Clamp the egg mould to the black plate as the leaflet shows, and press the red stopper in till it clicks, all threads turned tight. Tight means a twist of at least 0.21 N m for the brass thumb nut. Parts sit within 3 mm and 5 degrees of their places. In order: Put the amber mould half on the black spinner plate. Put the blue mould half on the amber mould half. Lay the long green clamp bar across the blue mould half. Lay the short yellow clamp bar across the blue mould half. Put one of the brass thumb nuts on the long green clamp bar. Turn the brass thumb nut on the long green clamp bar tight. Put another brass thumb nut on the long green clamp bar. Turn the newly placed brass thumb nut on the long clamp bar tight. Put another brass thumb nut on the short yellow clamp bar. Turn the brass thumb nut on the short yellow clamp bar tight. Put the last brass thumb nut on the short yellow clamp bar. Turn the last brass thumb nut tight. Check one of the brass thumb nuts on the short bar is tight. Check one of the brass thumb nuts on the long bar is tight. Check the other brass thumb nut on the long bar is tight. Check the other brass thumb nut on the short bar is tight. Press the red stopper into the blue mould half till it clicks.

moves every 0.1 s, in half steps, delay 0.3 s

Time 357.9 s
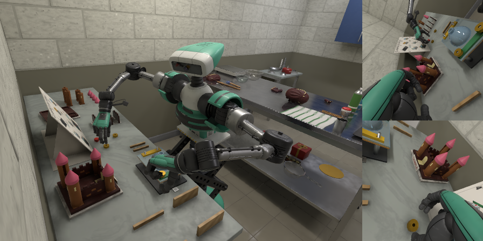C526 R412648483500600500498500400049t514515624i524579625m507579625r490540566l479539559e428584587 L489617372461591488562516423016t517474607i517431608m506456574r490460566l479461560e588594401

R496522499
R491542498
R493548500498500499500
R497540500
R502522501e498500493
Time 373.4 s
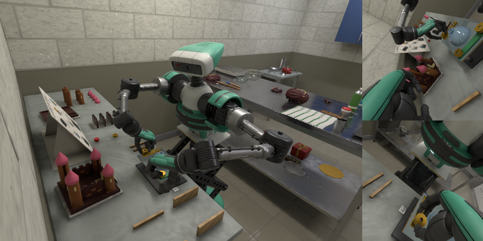C526 R467639450500600501582500558022t515530623i524566625m506567625r490540561l479540556e438588512 L489617373461591488562516423016t517474607i517431608m506456574r490460566l479461560e588594401

R500504500498606499500e467470590
R498504499499606502500t499515496i499492498m500493498l500501498
R498504499499602502500e493440570
R497504500497596500500r500501499l500501499
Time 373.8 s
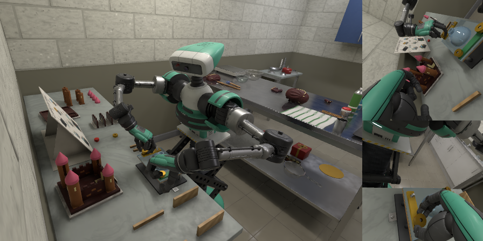C526 R467639450500600501599500483022t516529624i524565625m506566625r490540558l479540553e427586530 L489617373461591488562516423016t517474607i517431608m506456574r490460566l479461560e588593401

R497504500499586502500e527404528
R496504499499576502500
R496504499499568502500i498493498r499502499
R494504501499564502500
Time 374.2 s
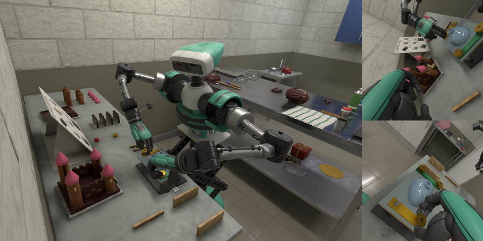C526 R468639450500600501561500421022t515528624i525564625m507566625r490541557l478541551e426574545 L489617373461591488562516423016t517474607i517431608m506456574r490460566l479461560e588593401

R494504501500562503500e560428477
R494504501502562501500e528474479
R494504501500564503500e510498477
R494504501500574503500
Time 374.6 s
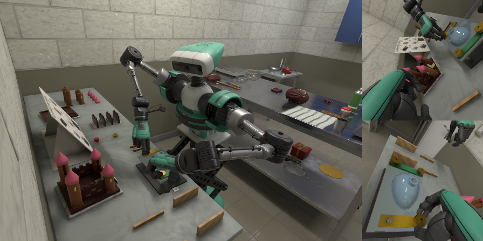C526 R469639450501600500513499401022t515528624i524564625m507566625r490543556l478542551e437553544 L489617373461591488562516423016t517474607i517431608m506456574r490460566l479461560e588594401

R496504499500592503500
R497504498500602503500e519516427
R497502498500606503500
R496502499500606503500
